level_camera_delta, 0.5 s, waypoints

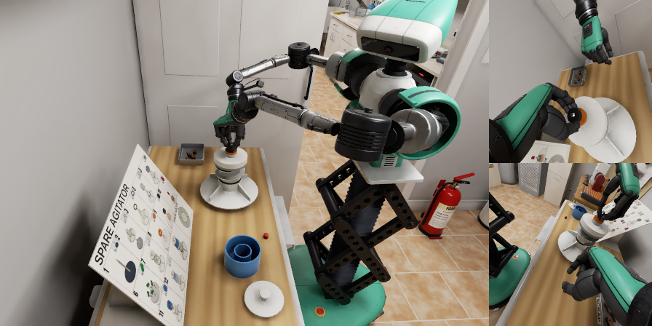R 33 612 1120, 21 98 -2, -9 0 -100, 8, tips 15 30 124, 15 63 125, 6 43 74, -10 40 66, -22 39 60. L -12 533 905, -1 100 -1, 64 0 -77, 22, tips 15 -25 124, 25 -62 126, 6 -61 125, -10 -43 56, -22 -42 51. Base. Camera 751, 3 56 83, 100 -6 0

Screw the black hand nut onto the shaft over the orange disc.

R500500500500502499501t500500500i499500500m500500500r500500500l500500500 L500504500500616499486t503474491i496518493m500509496r500500500l500500500 B500500500
